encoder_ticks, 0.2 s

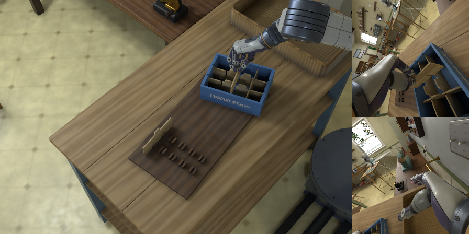R joints 65 39 -46 135 -141 82 -56, 507 -34 379, 33 82 -46, 92 -40 -4, 96, tips 15 -12 123, 21 106 124, 4 106 125, -13 107 122, -28 104 102. L joints -40 132 10 129 45 -69 106, 459 418 146, -7 37 -93, -89 -45 -11, 0, tips 15 -37 124, 23 -51 126, 6 -53 125, -10 -43 56, -21 -40 53. Torso joints 690. Base. Camera -134 1182 1281, 43 -35 -83, -68 -74 -5
2784,2490,1524,3585,446,2983,1406,96,15,-12,123,21,106,124,4,106,125,-13,107,122,-28,104,102,1596,3547,2158,3511,2563,1268,3256,0,15,-37,124,23,-51,126,6,-53,125,-10,-43,56,-21,-40,53,690,0,0,2048

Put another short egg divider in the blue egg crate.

2786,2489,1524,3583,448,2984,1405,96,15,-12,123,21,106,124,4,106,125,-13,107,122,-28,104,102,1548,3573,2187,3497,2571,1239,3260,0,17,-50,120,22,-44,124,5,-47,122,-10,-43,56,-21,-40,53,689,0,0,2048
